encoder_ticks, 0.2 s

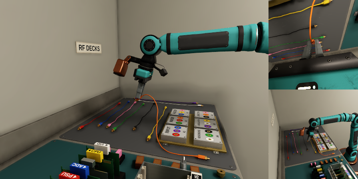R joints -2 5 87 1 73 1, 770 22 166, 25 2 -97, -2 100 1, 12. Base. Camera 520 740 342, 35 -92 -19, -93 -35 -1
2029,2109,3041,2054,2873,2054,12,0,0,2048

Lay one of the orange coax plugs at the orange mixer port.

2083,2108,3035,2052,3036,2005,0,0,0,2048
